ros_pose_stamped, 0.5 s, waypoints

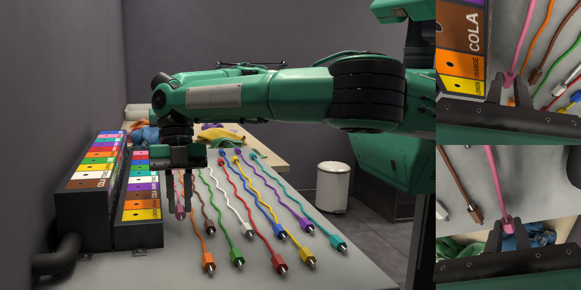R 687 -379 45, 0 -36 -93, 100 -1 0, 20. L 684 199 48, -1 36 -93, -100 -2 0, 20. Base. Camera 727 880 335, -16 -96 -23, -99 17 0
right_pose: {position: {x: 0.6868, y: -0.3791, z: 0.0452}, orientation: {x: 0.698, y: 0.692, z: -0.131, w: 0.129}}
right_gripper: {position: 0.0195}
left_pose: {position: {x: 0.6835, y: 0.1990, z: 0.0478}, orientation: {x: -0.703, y: 0.688, z: 0.130, w: 0.128}}
left_gripper: {position: 0.0196}
base: {forward: 0.0000, left: 0.0000, turn_left: 0.000}

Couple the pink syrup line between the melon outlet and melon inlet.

right_pose: {position: {x: 0.6884, y: -0.3927, z: 0.0843}, orientation: {x: 0.777, y: 0.625, z: 0.058, w: -0.048}}
right_gripper: {position: 0.0000}
left_pose: {position: {x: 0.6858, y: 0.1777, z: 0.0893}, orientation: {x: -0.779, y: 0.623, z: -0.061, w: -0.047}}
left_gripper: {position: 0.0004}
base: {forward: -0.0001, left: 0.0000, turn_left: 0.001}
